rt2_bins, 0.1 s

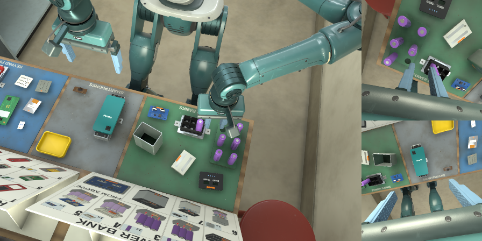R 406 -94 252, 0 0 -100, 0 -100 0, 110. L 411 223 99, 0 0 -100, 24 -97 0, 30. Base. Camera 774 196 815, -44 -8 -90, -26 97 4

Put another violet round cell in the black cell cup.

0 128 128 128 128 128 128 0 131 134 127 129 128 136 186 128 128 128
